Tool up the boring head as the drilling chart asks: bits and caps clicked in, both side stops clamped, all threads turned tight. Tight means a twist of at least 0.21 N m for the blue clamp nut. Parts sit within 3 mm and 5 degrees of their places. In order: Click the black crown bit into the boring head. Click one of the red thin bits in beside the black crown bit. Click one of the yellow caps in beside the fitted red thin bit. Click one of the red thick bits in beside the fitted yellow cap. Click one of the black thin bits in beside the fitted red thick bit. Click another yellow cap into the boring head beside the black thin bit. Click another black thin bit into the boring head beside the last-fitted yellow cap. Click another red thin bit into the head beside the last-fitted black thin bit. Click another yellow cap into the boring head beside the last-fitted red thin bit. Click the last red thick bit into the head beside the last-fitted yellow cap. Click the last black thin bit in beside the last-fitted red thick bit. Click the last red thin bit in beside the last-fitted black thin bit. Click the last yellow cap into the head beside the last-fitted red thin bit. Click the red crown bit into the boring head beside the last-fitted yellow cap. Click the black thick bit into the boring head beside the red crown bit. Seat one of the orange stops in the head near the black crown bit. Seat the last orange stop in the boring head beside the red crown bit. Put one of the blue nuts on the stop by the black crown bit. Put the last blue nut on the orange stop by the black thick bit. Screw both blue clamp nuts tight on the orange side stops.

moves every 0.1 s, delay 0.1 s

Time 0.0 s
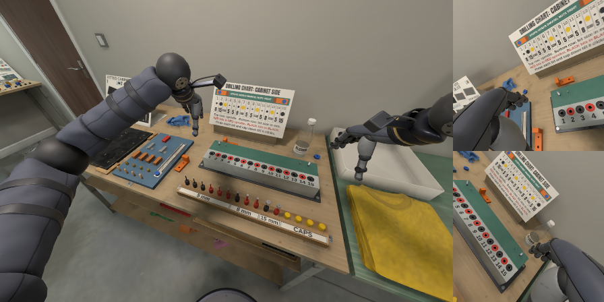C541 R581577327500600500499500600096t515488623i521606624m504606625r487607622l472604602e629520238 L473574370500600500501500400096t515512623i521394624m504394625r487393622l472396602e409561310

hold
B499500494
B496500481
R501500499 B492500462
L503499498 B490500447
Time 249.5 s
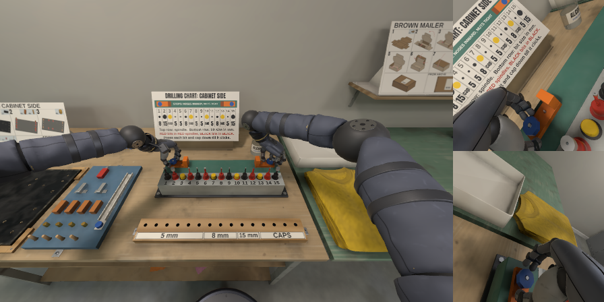C541 R547622371500600500598500481038t515520624i523574626m506573625r490541562l478539555e572553317 L439622370500600500465500406036t515479624i524427626m506427625r490460561l479461555e380552288

R500500500499457500500r500500502e529485490 L501499500500457500500r500500502l500500502
R501500500500453500500t500501500l500500502 L501499500500454500500
R501499500500450500500r500500502e537486484 L501499501500451500500r500500502e528500525
R500500499500448500500r500499501l501500501 L500501500500449500500r500500502l501500501
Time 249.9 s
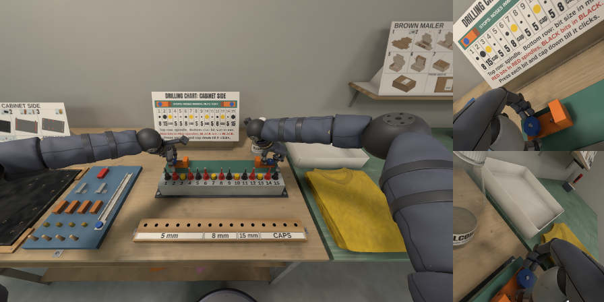C541 R547622371500600500590500543038t515520624i523574626m506573625r490541565l478539558e584547313 L440622370501600500524500403037t515479624i524427626m506427625r490460564l478461559e386552294

R500500500500448500500r500499501e540493478 L500501500499449501500e537502528
R500501500500448500500 L500501500499449501500
R500499500500448501500e535498476 L501500500499450501500
R501500499499451501500 L501501499499452500500
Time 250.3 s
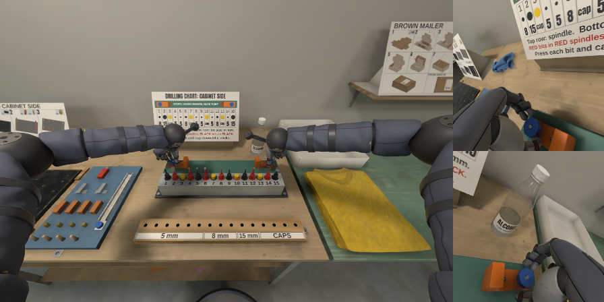C541 R547623371501600500535500594038t515521624i523574626m506573625r490540566l479539560e600544304 L439622370500600501583500445037t515479624i524427626m506427625r490460566l479461559e400554305

R501499500499453501500e521497482 L501500499499454500500e534509516
R501500501500459501500e511494489 L500501499499460500500e531503513
R500499502501466501500e504494495 L500500499499467500500e526496510
R500499502500471501500e505506497 L500499499500472500500e522495508
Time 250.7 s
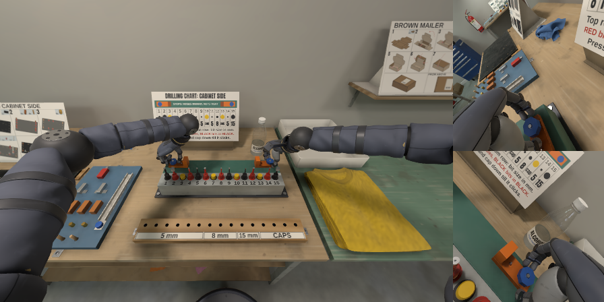C541 R547622370501600500461501592038t515521624i523574626m506573625r490540566l479539560e609542296 L439622370500600500599500514037t515479624i524427626m506427625r490460566l479461560e416556313

R501499501500472500500e509522496 L500499500500473500500e522494507
R501500500500471500500e510536496 L500500500499472500500e523496506
R501500501500469500500e506542499 L500500500500471500500
R501500500500474501500 L500500500500477500500
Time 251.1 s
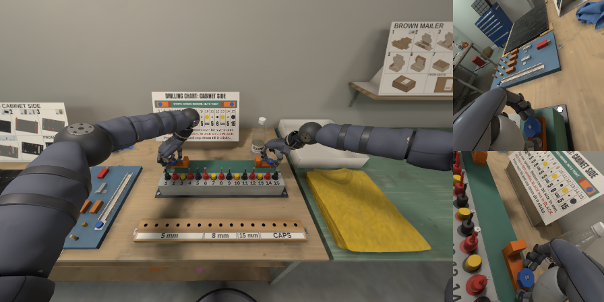C541 R547622371501600500427501568038t515521624i523574626m506573625r490540566l479539560e613555296 L439622370500600500585500553037t515479624i524427626m506427625r490460566l479461560e426556316

R500500500500486501500 L499501500500488500500
hold
hold
hold
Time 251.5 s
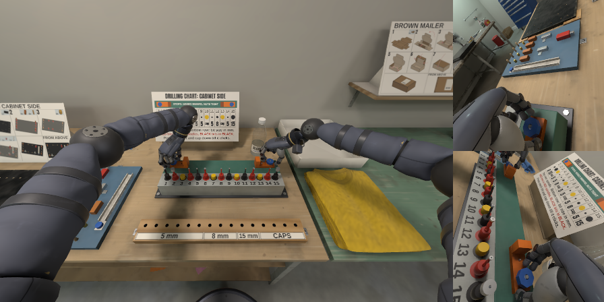C541 R547622371500600500416500554038t515521624i523574626m506573625r490540566l479539560e612558296 L439622370500600500575500566037t515479624i524427626m506427625r490460566l479461560e428557316

hold
Rt500503500i500496500m500497500 L501500501t500498501i500504500m500504500
R500501500t500504500i500494500m500495500 Lt500496501i500506500m500505500
R500500500500501500500t500504500i500494500m500495500 L500499500500501500500t500496500i500506500m500505500
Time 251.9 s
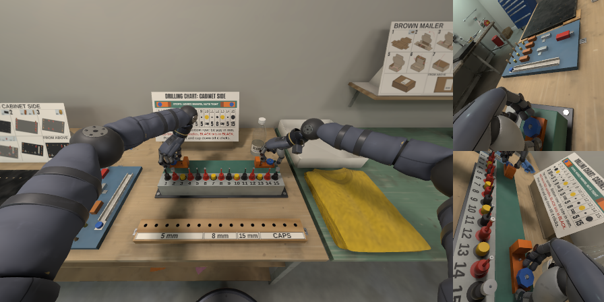C541 R547623371500600500416500554037t515521624i523573626m506573625r490540566l479539560e612558296 L440622370500600500576500566036t515479624i524428626m506428626r490460566l479461560e428557316

R500500500t500504500i500494500m500495500 L500499500t500494500i500506500m500506500
R500500500500501499500t500504500i500494500m500495500 L500500500500501500500t500494500i500506500m500505500
R500500500500502499500i500499499m500495500 L500500500500501500500t500499500i500502500m500501500
R500500499500503500500i500496499m500499499 L501500501500503500500t501494498i499504498m500503498r500500499l500500499
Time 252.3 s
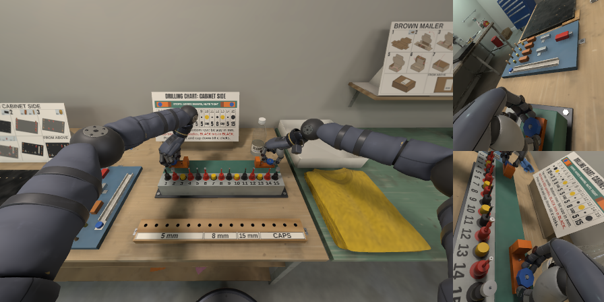C541 R547623371500600500416500555026t515525624i524567626m506567626r490540566l479539560e612558296 L440622370500600500576500565026t515474625i524433626m506433626r490460566l479461560e428557316

R501500499500505501500t501510498i499494498m500497498r500500498l500500498 L501500501500506500500t501487496i499507497m500506497r500500497l500500498
R501500500500515500500t502515496i499491498m500494497r500500497e502499499 L501500500500515500500t502482495i499510497m500509496l500500497e492491498
R501500500500526500500l501500497e503488497 L500499500500525500500t501484496r500500497
R500500499501532500500t503515496i499490498m500493498r500500497 L500499500500530500500r500500497l501499497
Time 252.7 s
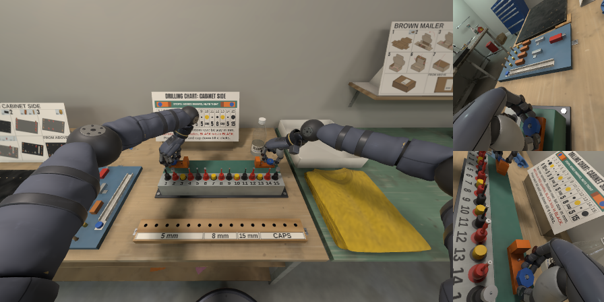C541 R547623371500600499423501564024t514527624i524566626m506566625r490540564l479539558e613557295 L440622370500600500583500556023t515472624i524434625m506433625r491460563l479461558e426555316

R499500499500533500500t503511497i499491498m500494499r500500497l501501497e500490499 L500500500500531499500t500488496i498508498m500508497
R499500499500533500500t503513497i498490497m500494498 L500499500500531500500t500490497i499506498m500506498r499500497l501499498e480488493
R499500500500536500500t504516496i498489497m499492498r500500497l500500498e493501507 L500499500500534500500r499500497l500500498
R499500500500542500500m499492497l500500498 L500499500500539500500l500500498
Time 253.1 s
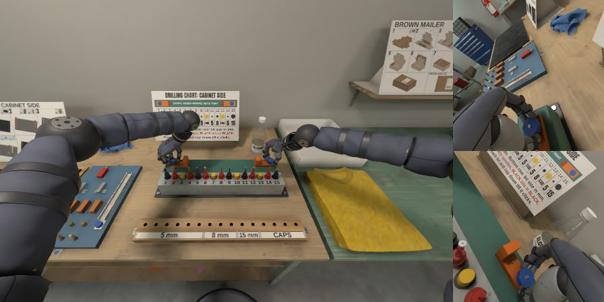C541 R547622371500600500461500592023t513528624i525566626m506565625r490540561l479540555e613552295 L440621370500600500599500514023t516473624i524435625m506434625r490460560l479460555e418549313

R500500499500547500500t505517495m500494497r500501497l500500498 L500500499500544500500i499504499r500499498l500500498
R499500500500550500500m500494498l500501498e472502523 L500500499500547500500i499505499r500499498l500499498e467488483
R499500500500552499500 L500499500500549499500t499487497i499506499m500507498
R499499500500553499500 L500500500500550499500t499485496i499507498m500508497r500499499l500499499e462492476
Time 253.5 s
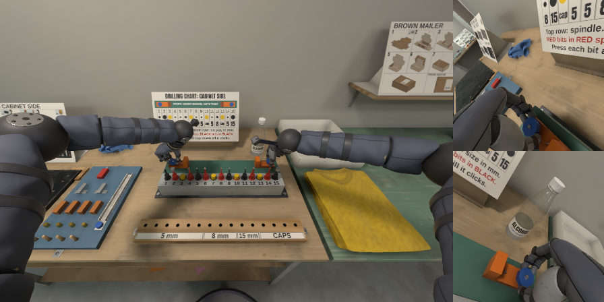C541 R547623371499600500525500597022t514527624i524565626m506564625r490541558l479540552e606554301 L440622370500600500588500452023t516473624i524435625m506434625r490459557l479460552e406545308

R499500501500554500500m500495498r500501499l500501499 L500500500500550500500t499484496r500498499
R500500501499554500500e457507523 L500500500500549500500e466497474
R500499501499552500500 L499500500500549499500
R499499500499550499500t506518495r500501499e460507515 L499500500500547499500
